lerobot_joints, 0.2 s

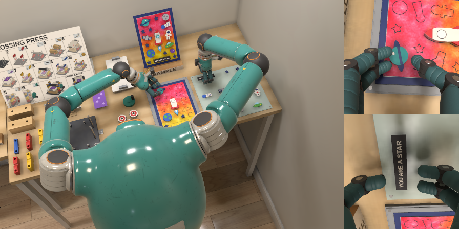R joints 77 72 -83 82 93 -67 -154, 506 -387 17, 1 0 -100, -100 -1 -1, 39, tips 0 -29 130, 12 28 131, -12 28 131. L joints 79 20 -69 74 -95 53 -117, 483 -155 40, 1 -58 -81, -100 -1 0, 26, tips 0 22 145, 12 -21 146, -12 -22 147. Torso joints 472. Base. Camera -483 -23 1381, 52 -10 -85, -26 -96 -4
{"right_j1.pos": 76.8, "right_j2.pos": 71.6, "right_j3.pos": -83.5, "right_j4.pos": 82.4, "right_j5.pos": 93.3, "right_j6.pos": -66.8, "right_j7.pos": -153.7, "right_grip.pos": 31, "right_thumb_x.pos": 0.0, "right_thumb_y.pos": -28.8, "right_thumb_z.pos": 129.6, "right_index_x.pos": 11.5, "right_index_y.pos": 27.7, "right_index_z.pos": 130.8, "right_middle_x.pos": -11.5, "right_middle_y.pos": 27.8, "right_middle_z.pos": 130.7, "left_j1.pos": 78.8, "left_j2.pos": 20.2, "left_j3.pos": -69.0, "left_j4.pos": 73.6, "left_j5.pos": -95.0, "left_j6.pos": 53.3, "left_j7.pos": -117.5, "left_grip.pos": 21, "left_thumb_x.pos": 0.0, "left_thumb_y.pos": 22.1, "left_thumb_z.pos": 145.3, "left_index_x.pos": 11.5, "left_index_y.pos": -20.7, "left_index_z.pos": 146.4, "left_middle_x.pos": -11.5, "left_middle_y.pos": -21.7, "left_middle_z.pos": 146.7, "t1.pos": 472.4, "forward.pos": 0.0, "left.pos": 0.0, "turn_left.pos": 0.0}

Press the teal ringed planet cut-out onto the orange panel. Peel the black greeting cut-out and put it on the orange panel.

{"right_j1.pos": 77.2, "right_j2.pos": 70.8, "right_j3.pos": -85.7, "right_j4.pos": 81.0, "right_j5.pos": 94.1, "right_j6.pos": -65.1, "right_j7.pos": -154.4, "right_grip.pos": 31, "right_thumb_x.pos": 0.0, "right_thumb_y.pos": -29.1, "right_thumb_z.pos": 129.7, "right_index_x.pos": 11.5, "right_index_y.pos": 27.9, "right_index_z.pos": 130.8, "right_middle_x.pos": -11.5, "right_middle_y.pos": 28.0, "right_middle_z.pos": 130.6, "left_j1.pos": 79.1, "left_j2.pos": 18.8, "left_j3.pos": -69.9, "left_j4.pos": 74.7, "left_j5.pos": -96.7, "left_j6.pos": 52.7, "left_j7.pos": -114.4, "left_grip.pos": 21, "left_thumb_x.pos": 0.0, "left_thumb_y.pos": 22.3, "left_thumb_z.pos": 145.1, "left_index_x.pos": 11.5, "left_index_y.pos": -21.4, "left_index_z.pos": 146.3, "left_middle_x.pos": -11.5, "left_middle_y.pos": -21.9, "left_middle_z.pos": 146.9, "t1.pos": 472.9, "forward.pos": 0.2, "left.pos": -0.1, "turn_left.pos": 0.0}
